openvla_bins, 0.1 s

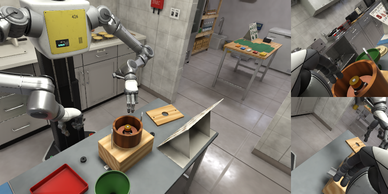R -321 145 809, -10 82 56, 55 -42 72, 35, tips 14 25 134, 26 77 136, 7 76 135, -11 44 71. L -86 57 984, -1 97 23, -23 -23 95, 68, tips 12 -9 134, 26 -93 136, 6 -93 136, -11 -44 71. Base. Camera 865, 10 -83 -56

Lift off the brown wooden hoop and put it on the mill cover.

128 128 128 128 128 128 87 128 128 128 128 128 128 128 128 128 128 128 128 125 133 128 128 128 128 166 128 128 128 128 128 128 128 128 128 128 128 128 128 128 128
